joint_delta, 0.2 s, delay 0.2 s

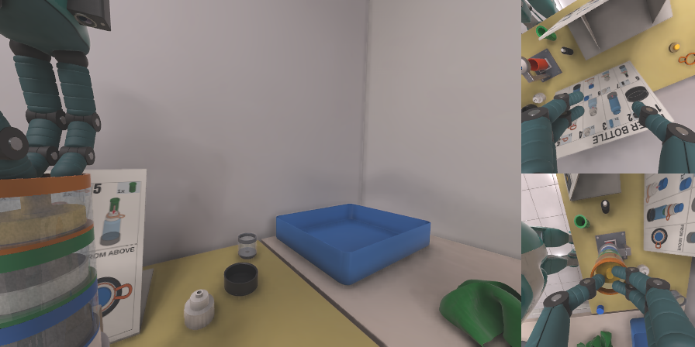R joints 127 22 -74 93 111 -89 84, 331 125 279, 0 0 -100, 97 26 0, 9, tips 0 -13 144, 12 13 146, -12 13 146. L joints 111 103 -75 99 -69 104 106, 405 442 339, 0 -1 -100, 14 99 -1, 67, tips 0 43 145, 12 -42 146, -12 -42 147. Torso joints 452. Base. Camera 197 -12 281, 99 -13 -7, -13 -99 0

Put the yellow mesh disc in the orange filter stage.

R503531517499513473468572t500455498i500531500m500540499 L500499500500500501501501t500501500i500500500m500499500
